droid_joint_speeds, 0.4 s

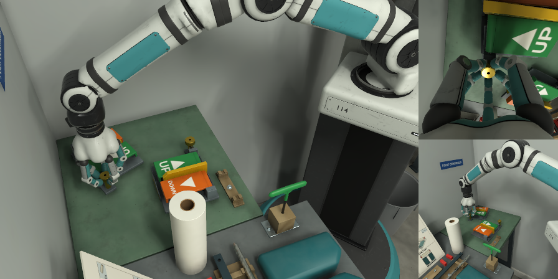R joints 45 60 62 0 58 -160, 547 -490 59, 0 0 -100, -42 91 0, 26, tips 0 -20 147, 20 -7 146, 13 18 147, -13 18 147, -20 -7 146. Torso joints 678. Base. Camera 918 59 754, -61 -40 -69, -54 84 0

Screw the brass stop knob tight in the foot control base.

[0.00, 0.01, -0.01, 0.00, 0.00, 1.48, 0.95, 0.000, 0.017, -0.013, -0.024, 0.009, -0.017, -0.014, -0.020, -0.018, 0.013, -0.022, -0.018, 0.025, 0.008, -0.017, 0.000, 0.000, 0.000, 0.000]
